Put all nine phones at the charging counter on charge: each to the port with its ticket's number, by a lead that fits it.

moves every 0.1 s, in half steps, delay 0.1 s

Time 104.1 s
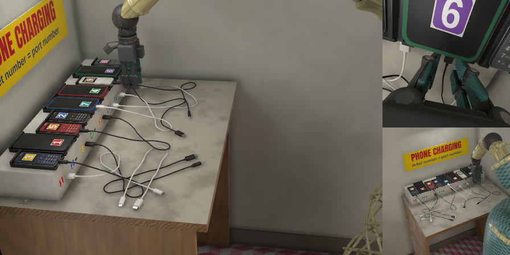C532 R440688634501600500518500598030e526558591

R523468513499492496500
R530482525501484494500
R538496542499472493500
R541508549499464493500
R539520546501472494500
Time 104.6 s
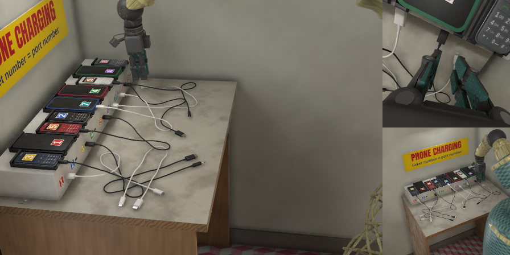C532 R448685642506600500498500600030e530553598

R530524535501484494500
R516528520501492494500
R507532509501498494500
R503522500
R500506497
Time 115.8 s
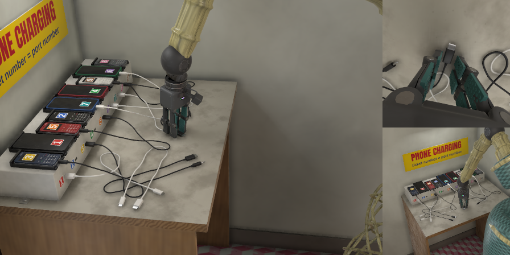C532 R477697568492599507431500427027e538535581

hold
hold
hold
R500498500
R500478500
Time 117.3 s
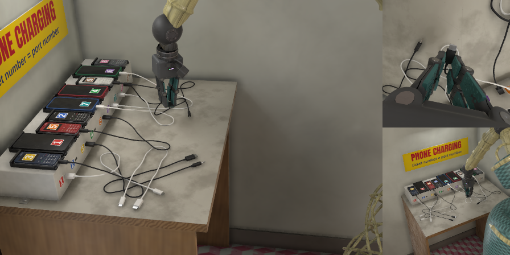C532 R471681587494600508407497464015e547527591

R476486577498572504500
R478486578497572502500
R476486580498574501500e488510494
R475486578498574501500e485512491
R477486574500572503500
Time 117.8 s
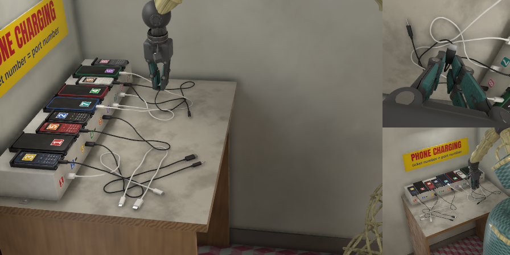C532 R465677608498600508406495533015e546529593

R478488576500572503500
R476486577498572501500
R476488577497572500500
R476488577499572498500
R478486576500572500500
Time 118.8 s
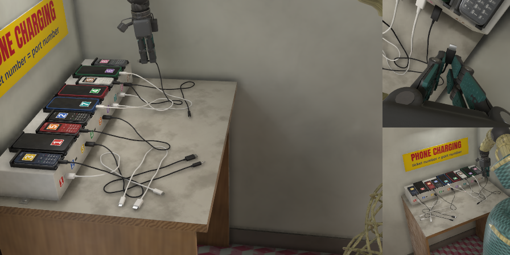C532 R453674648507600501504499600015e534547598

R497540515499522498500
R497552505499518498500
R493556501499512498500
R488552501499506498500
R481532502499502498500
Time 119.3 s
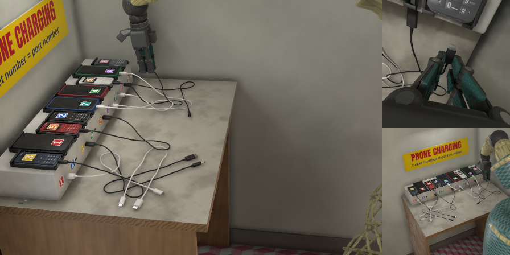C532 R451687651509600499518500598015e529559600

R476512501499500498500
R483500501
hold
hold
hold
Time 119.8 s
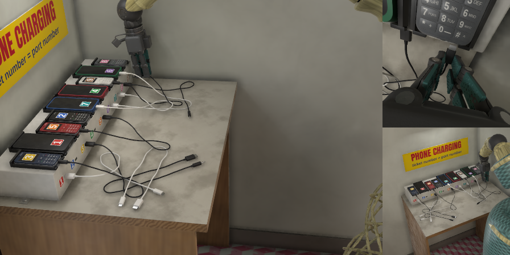C532 R447689652510599498518500598015e527563601

hold
R496500501
R490500500
R488498501
R488498501
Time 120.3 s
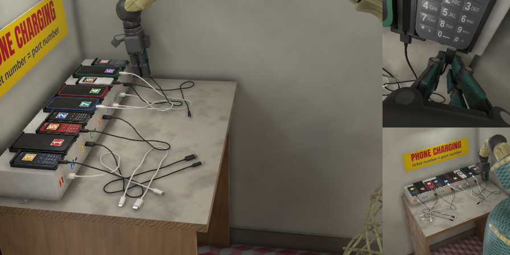C532 R445689652510599498518500598015e526565601

R490498500
R490500500
R488498501
R484500502501500502500
R478500502
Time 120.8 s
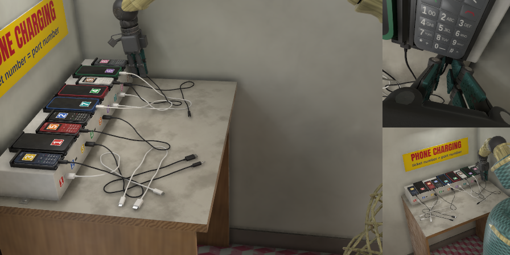C532 R443689653511599498518500598015e525568602

R477500503501500504500
R477500503
R486500501
R493500501
R500500500501500502500
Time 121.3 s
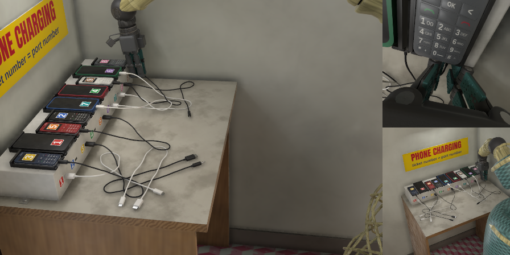C532 R442689653511599498518500598015e525570602

R502498499
hold
hold
R500498497500500500515
hold
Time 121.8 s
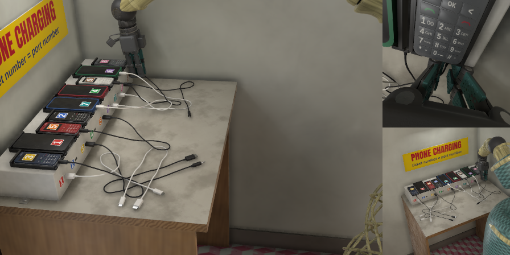C532 R442689653510599498518500598015e525568602

hold
hold
R503484498
R506456498e509470488
R506434498500494500500
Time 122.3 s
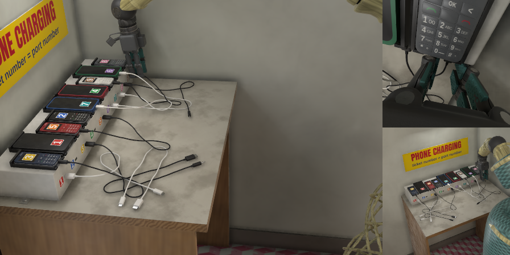C532 R442687653511599498518500598030e525567602

R508426497500484500500
R509434495498478501500
R509450495497478500500
R515466486499474498500
R523480474499468498500
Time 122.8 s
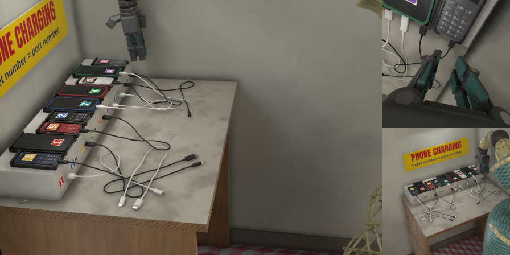C532 R445670651510599499499501600030e531554600

R534492458497458500500
R545506447497446500500
R552516439497436500500
R554520432497432500500
R557522430497430500500
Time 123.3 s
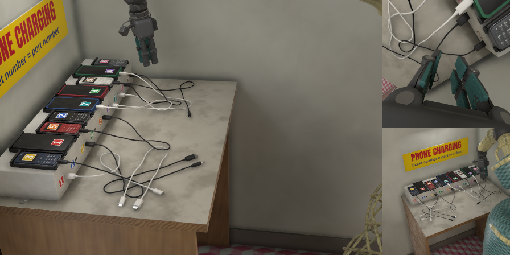C532 R455672639510600501455503589030e537543599

R557522430498428501500
R557522430498428501500
R555522431500430500500
R555524431500428500500
R554524430500428500500
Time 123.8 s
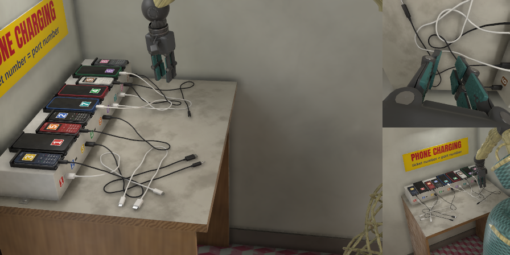C532 R470678620506600506409502541030e545532599

R555524431500436500500
R555526431500448500500
R549528439501462502500
R539530452501480502500
R525530467501492502500
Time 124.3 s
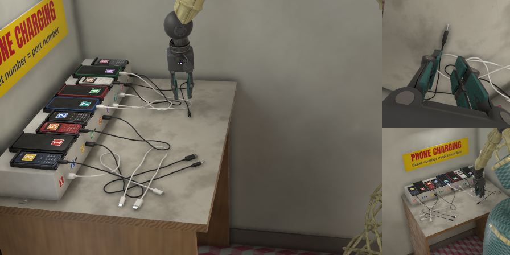C532 R485686601500600509400501492030e548526593

R513534485501498502500
R503528495
R502514499
hold
hold
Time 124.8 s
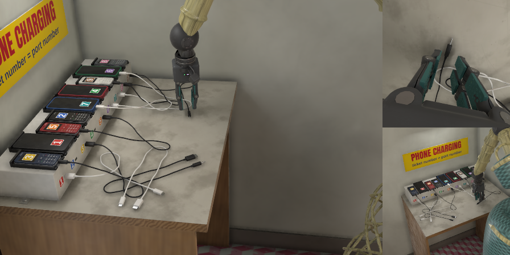C532 R487692599499599510400500491030e545529590

hold
R502514499501502502491
R503528498
R503530498502502499500
R502520499
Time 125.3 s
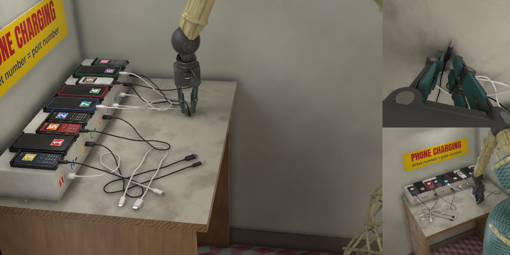C532 R487696599499599511400500492021e543530588

R502510499
hold
hold
R502504499500500500490
R502504499500500500490
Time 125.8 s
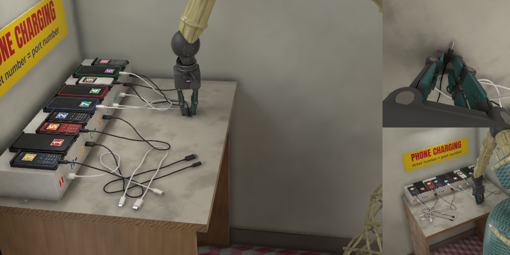C532 R487697599499599511400500493019e541532588

R500504500500500500490
R498502501500500500489
hold
hold
R500488500e503490485
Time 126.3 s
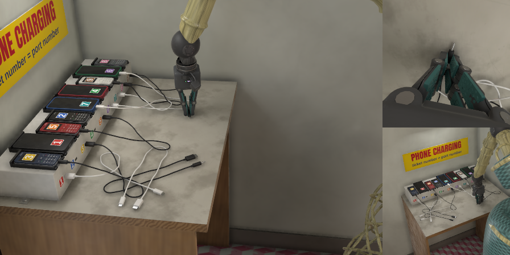C532 R487698599499599510400500492008e541532589

R500466500e516474488
R499450498501502502500e527466499
R500450503501506502500
R491458515500514500500
R477466533500528500500
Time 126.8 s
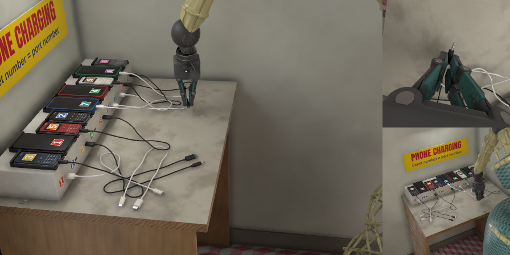C532 R487688599499599511400499496008e546526588

R467474549500544503500
R462478558499560506500
R460478559499570506500
R458480560501572504500
R458480560501572504500
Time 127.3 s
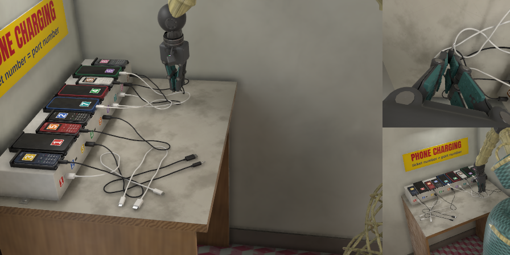C532 R476681615502600510414497551008e546527590

R458480560501572504500
R460480562500574503500
R460482559500572503500
R460482559500572503500
R460480559500572500500e470536491
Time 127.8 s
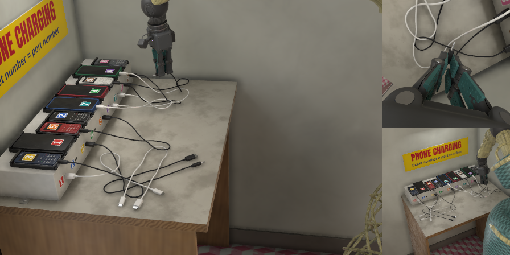C532 R465676632506600506466496594008e540534590

R462482558500568500500e469540496
R461486554498560501500e475540507
R469492545498544501500
R480502533499526498500
R479510519499514498500
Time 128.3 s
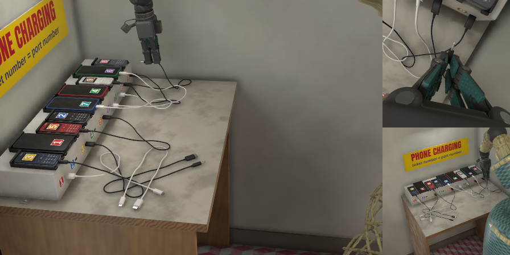C532 R456674646509600501514498599008e533545591

R470514511499508498500
R462512507499506498500
R458506505497502500500
R467500503497500500500
R486498501
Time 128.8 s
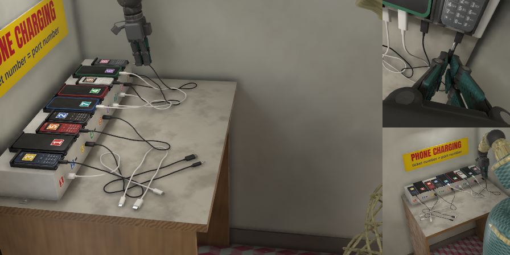C532 R447676648511599498518500598008e528555594

hold
hold
hold
hold
R493498495
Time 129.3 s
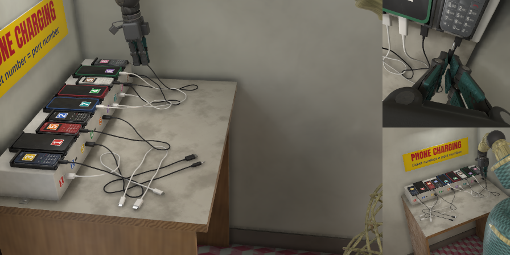C532 R447676648511599498518500598008e528555595

R489498493
R488498494
R489498499
R490500500
R491500502
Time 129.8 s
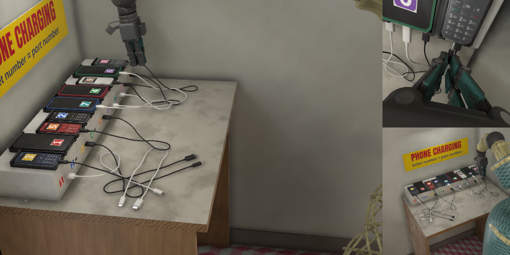C532 R444676647511599498518500598008e527558594

R488498501
R487498500
R487498500
R486498501
R486498501500498503500
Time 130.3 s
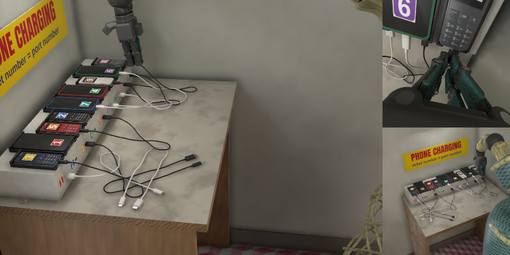C532 R441676648511599498518500598008e526561595

R484498502
R488498501501500504500
R490498500
R494498499501500502500
R500498500
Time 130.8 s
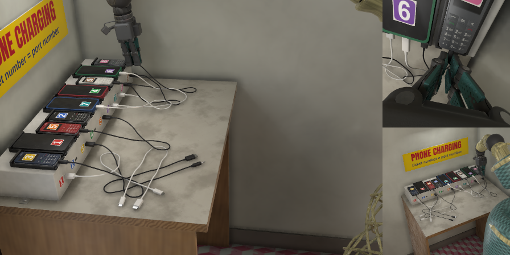C532 R440676648511599498518500598008e525562596

R502498499
hold
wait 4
R502496499
hold
hold
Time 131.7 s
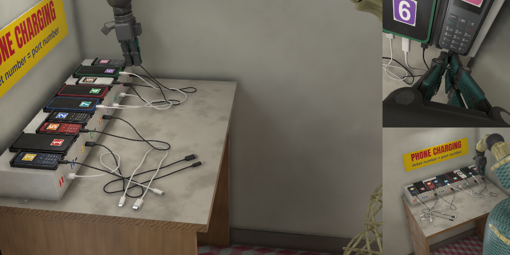C532 R440676648510599498518500598008e526561595

hold
R502498499500500500522
hold
hold
hold
R502490496
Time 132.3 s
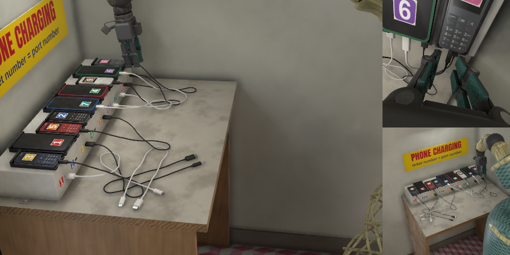C532 R440676648510599498518500598030e526561596

R507474492
R512466480
R512468463
R507480444500496500500
R505492425500492500500
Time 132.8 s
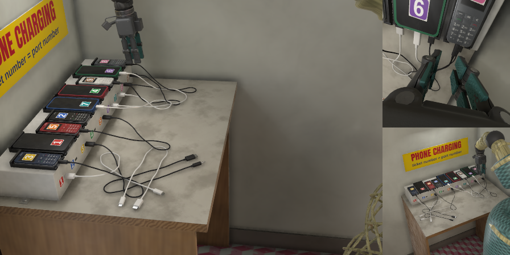C532 R442670644510599498518500598030e528555592

R505500409499486498500e501474443
R505502397499480498500
R503502391497472500500
R503502391497466500500
R506504391497462500500
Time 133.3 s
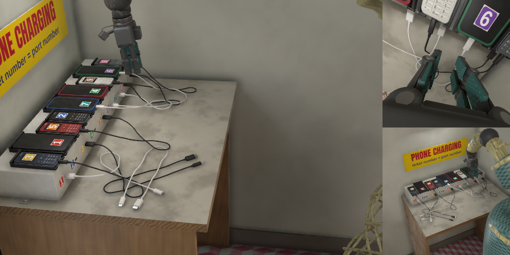C532 R443670619510599499501501600030e529547578

R503504391497462500500
R504504388497462500500
R504504388497460500500
R505504389497460500500e506488449
R503504391498462501500
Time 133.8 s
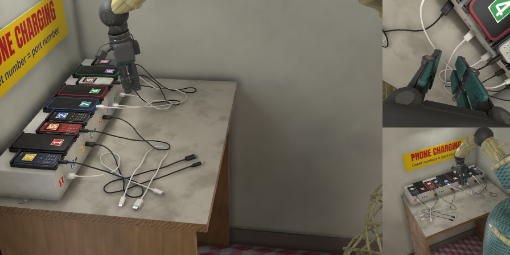C532 R444671586510599501462503592030e532541562

R503504391498462501500
R503504391497462500500
R502506389497460500500
R503506391500460500500
R505504389500462500500
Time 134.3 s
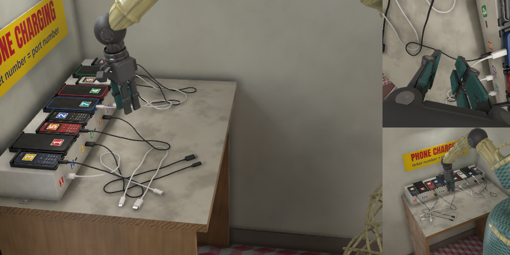C532 R444673557509600503431504572030e533539549

R505504389498462501500e505502448
R503504391498462501500
R502506389500460500500
R503506391500462500500
R503504391498466501500
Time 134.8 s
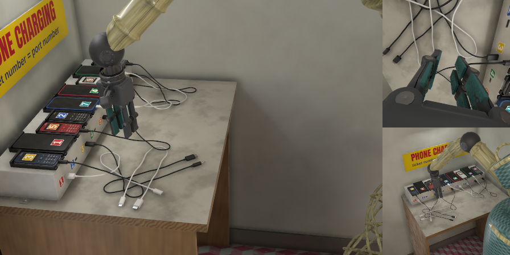C532 R445674530507600506411503546030e534541538

R503504396498470501500
R504506408501478502500
R502510422501486502500
R502512435501492502500
R502518448501496502500
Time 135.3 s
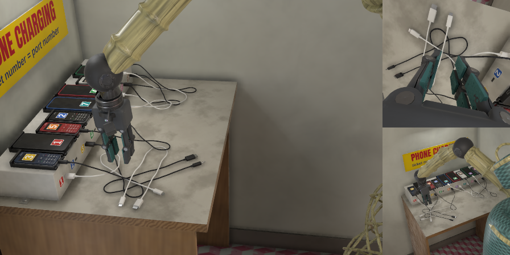C532 R446676503504600508403502523030e535545525

R501526456
R503536468500498500500
R501542479501498502500
R501546489
R501546494501500502500
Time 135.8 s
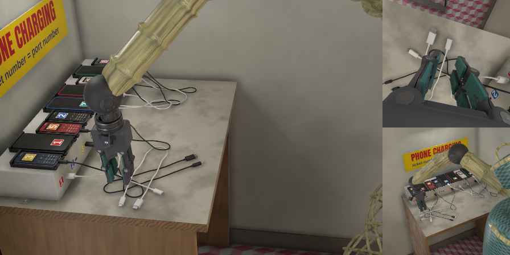C532 R446684493503599510402501521030e534551517

R500536500e495522487
hold
R500502500
hold
hold
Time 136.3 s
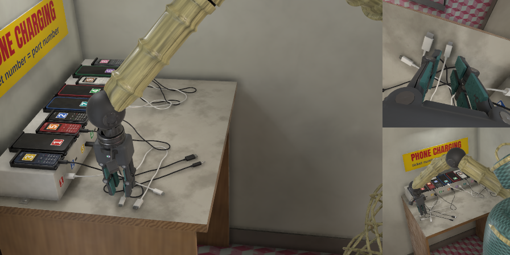C532 R446691492502599510402500521030e532556515

hold
hold
R500500500
hold
hold
hold
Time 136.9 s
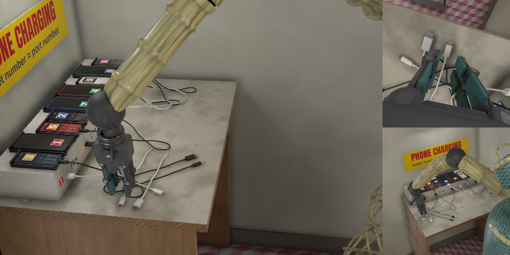C532 R446692492502599510402500521030e532556515

hold
R503514500500500500494
R504528502500498500500
R504530502
R503522500
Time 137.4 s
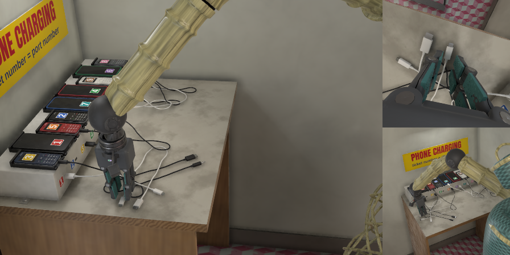C532 R446696493502599510402500520024e531559515

R502512499
hold
hold
R502504499500500500476
hold
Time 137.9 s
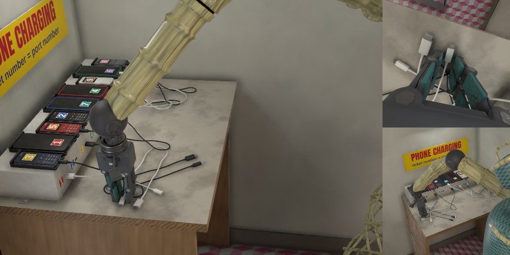C532 R447697493502599510402500520024e530560515

hold
R500502500
hold
hold
R500488500
R500466500
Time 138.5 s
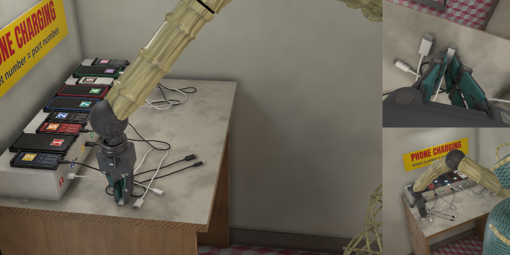C532 R447697493502599510402500520011e530560515

R500444500
R500432500
R500436500
R500450503500502500500
R500464516500504500500
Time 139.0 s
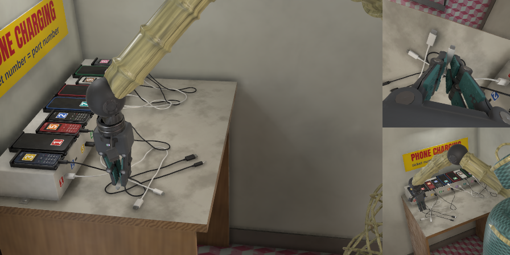C532 R447682493502599510402500520011e534551516

R498474537500506500500
R495480562500516500500
R494488586501528502500
R492490600502540503500
R493490605501550504500
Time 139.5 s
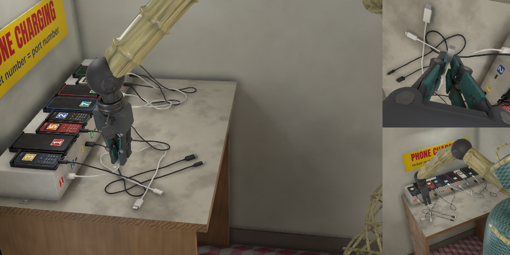C532 R445677511503599510408499540011e536544525

R493490605501554504500e499488528
R493492607501556502500e495494527
R491490606501556502500
R492490603501556502500
R493490605501556502500
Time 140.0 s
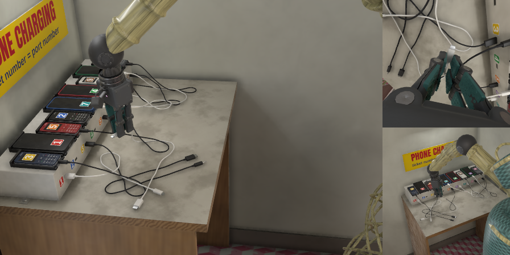C532 R443674537505599508436497577011e535542532

R493490605501556502500
R493492605500556503500
R493492605500556503500
R493490605501556502500
R492490603500552500500e488512537
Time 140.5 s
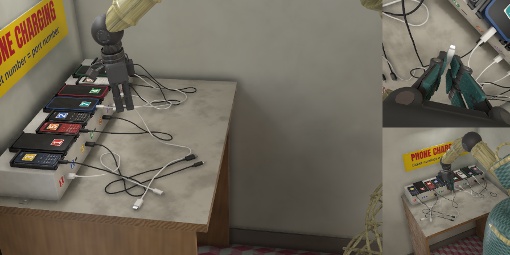C532 R441672568508600504490497599011e531542546

R492492597500544500500
R494494586500532500500
R496498572499520498500
R498506552497510500500
R496514534497506500500
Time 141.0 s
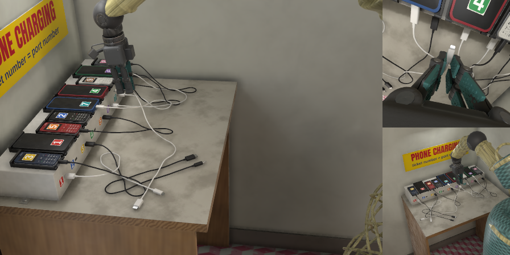C532 R440672590509600500517499599011e528546557

R492522516
R484520505
R474512503499500498500
R477504503
hold
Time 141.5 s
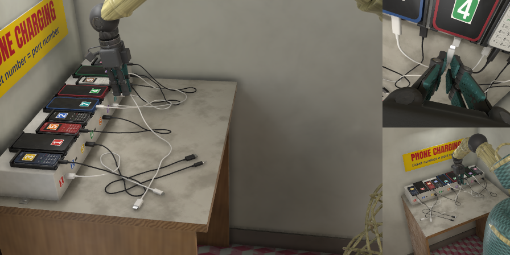C532 R435676593511599498519500598011e525553561

hold
hold
hold
hold
R494500499
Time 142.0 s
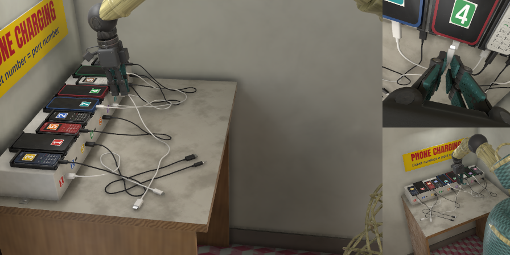C532 R435676593511599498518500598011e525552561

R490500497500498500500
R490500497
R492500499
R490498500
R490498500
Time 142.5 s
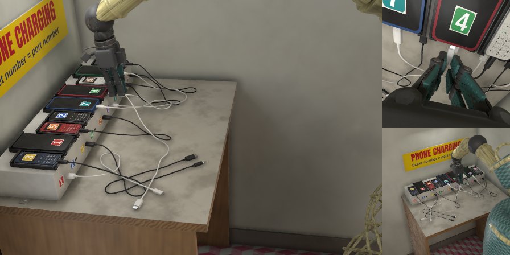C532 R432676593511599498518500598011e523555562

R490500500
R488498501500500503500
R486498501
R486498501501500504500
hold
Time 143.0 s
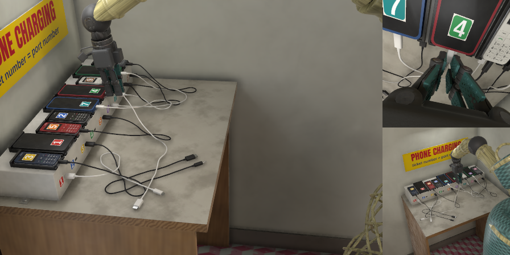C532 R431676593511599498518500598011e523557562

R488498501
R494498499500500503500
R500498500501500502500
hold
hold
